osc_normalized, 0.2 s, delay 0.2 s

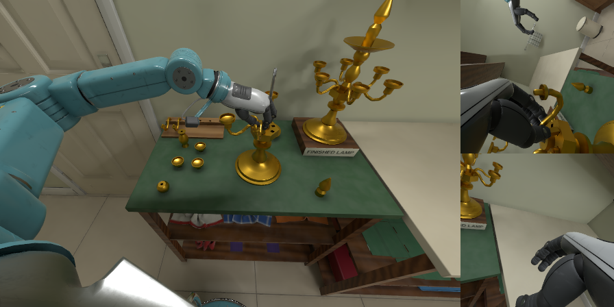R 455 -332 295, 5 12 -99, 91 -41 0, 52, tips 15 13 124, 24 80 125, 6 80 125. L 539 118 220, 46 -21 -86, -16 94 -31, 3, tips 16 -37 125, 24 -54 125, 7 -55 126. Base. Camera 171 34 489, 63 30 -72, 43 -90 0

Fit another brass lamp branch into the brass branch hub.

[0.000, 0.000, 0.000, 0.000, 0.000, 0.000, -0.09, 0.000, 0.000, 0.000, 0.000, 0.000, 0.000, 0.000, 0.000, 0.000, 0.003, 0.002, -0.002, 0.034, -0.041, 0.001, 0.99, 0.000, 0.000, 0.000, 0.000, 0.000, 0.000, 0.000, 0.000, 0.000, 0.000, 0.000, 0.000]
